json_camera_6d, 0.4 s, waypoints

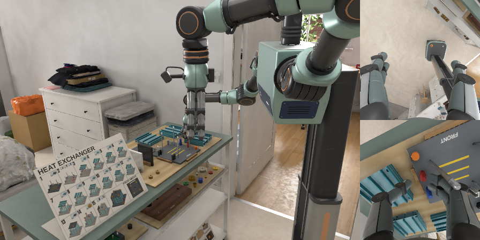R 59 100 1710, 0 95 33, -80 20 -56, 32, tips 0 -26 145, 12 24 146, -12 24 147. L 42 5 710, 3 94 34, 8 -34 94, 126, tips 0 75 145, 12 -74 147, -12 -74 147. Base. Camera 759, -3 -94 -33
{"right": {"position": [0.059, 0.100, 1.710], "rotation": [0.596, 0.261, -0.759, -0.803, 0.196, -0.563], "gripper": 0.032, "thumb": [0.000, -0.026, 0.145], "index": [0.012, 0.024, 0.146], "middle": [-0.012, 0.024, 0.147]}, "left": {"position": [0.042, 0.005, 0.710], "rotation": [-0.996, 0.002, 0.089, 0.083, -0.337, 0.938], "gripper": 0.126, "thumb": [0.000, 0.075, 0.145], "index": [0.012, -0.074, 0.147], "middle": [-0.012, -0.074, 0.147]}, "base": [0.000, 0.000, 0.000]}

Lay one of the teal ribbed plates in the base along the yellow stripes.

{"right": {"position": [0.100, 0.067, 1.787], "rotation": [0.805, 0.184, -0.564, -0.593, 0.277, -0.756], "gripper": 0.111, "thumb": [0.000, -0.068, 0.145], "index": [0.012, 0.067, 0.147], "middle": [-0.012, 0.063, 0.147]}, "left": {"position": [0.043, 0.005, 0.711], "rotation": [-0.996, 0.001, 0.089, 0.083, -0.337, 0.938], "gripper": 0.126, "thumb": [0.000, 0.075, 0.145], "index": [0.012, -0.074, 0.147], "middle": [-0.012, -0.074, 0.147]}, "base": [0.000, 0.000, 0.000]}
